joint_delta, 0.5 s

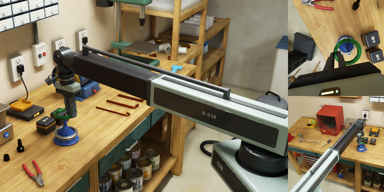R joints 56 342 0 -96 -90, 516 -694 150, -6 8 -100, 56 -82 -10, 14. Torso joints 805. Camera 675 769 938, -28 -86 -43, -95 30 2

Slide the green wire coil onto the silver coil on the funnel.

R500500500501500486 T441
